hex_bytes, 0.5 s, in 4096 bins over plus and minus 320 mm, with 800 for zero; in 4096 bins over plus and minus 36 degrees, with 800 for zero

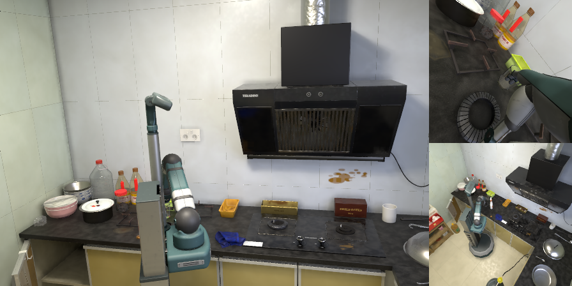R -368 955 2117, 0 100 -1, -30 0 96, 96, tips 15 -31 112, 21 124 112, 4 125 113. Base. Camera 1041, -1 23 97, 100 5 0

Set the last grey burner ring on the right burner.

7FC7EC8FC800800800000800800800800800800800800800800800800
